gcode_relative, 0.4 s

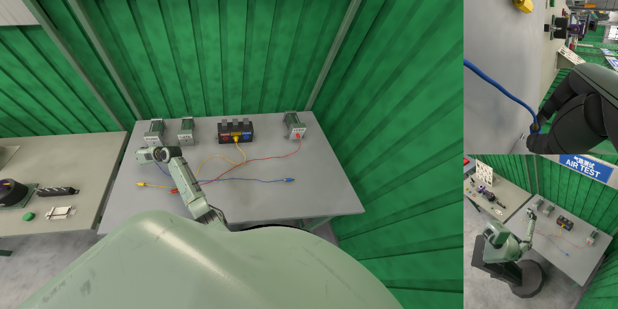R 180 735 52, 35 73 -58, -90 43 0, 4, tips 20 39 148, 21 71 150, 8 54 75, -14 52 68. Base. Head 43 54. Camera 83 50 790, 42 40 -81, 68 -73 0

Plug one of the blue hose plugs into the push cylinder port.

G91 G1 X-2.5 Y-4.0 Z21.1 A0.2 B-0.1 C-14.8 S0.0
M100 (thumb) 1.1 6.1 -2.4
M100 (index) 1.0 -5.3 -2.1
